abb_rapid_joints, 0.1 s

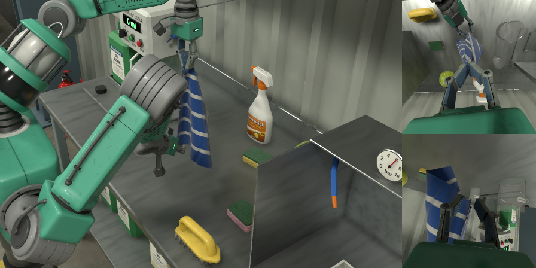R joints 140 6 42 125 -146 -33 127, 486 -3 149, 64 42 -64, -55 83 -1, 26. L joints 141 -13 40 41 -15 -100 47, 531 1 411, 0 0 -100, -19 98 0, 3. Torso joints 278. Base. Camera -67 -1011 950, 45 71 -55, 84 -54 0
T_ROB_R: MoveAbsJ [140.3,5.6,41.9,125.5,-146.4,-32.6,126.7], vmax, fine, tool0;
T_ROB_R: g_MoveTo 25.6;
T_ROB_L: MoveAbsJ [141.5,-13.1,39.5,40.8,-15.3,-100.5,46.8], vmax, fine, tool0;
T_ROB_L: g_MoveTo 3.0;
Set_torso [278.0];
Set_base [0.0,0.0,0.0];

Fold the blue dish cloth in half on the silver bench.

T_ROB_R: MoveAbsJ [140.3,5.7,42.0,125.6,-146.4,-32.8,126.8], vmax, fine, tool0;
T_ROB_L: g_MoveTo 0.2;
